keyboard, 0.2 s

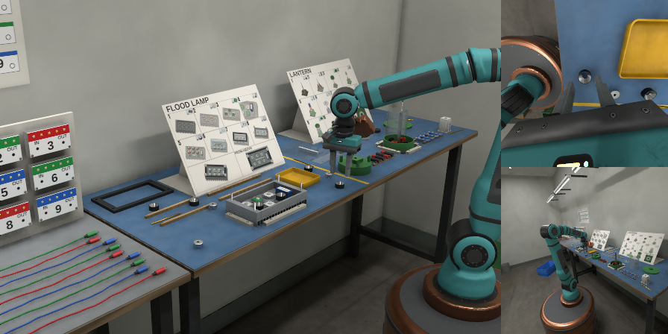R 290 672 1725, 0 100 0, -87 0 48, 38. Base. Camera 730, 0 36 93, 100 -1 0

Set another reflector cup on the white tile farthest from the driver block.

> d1 f8 w1 e5 z4
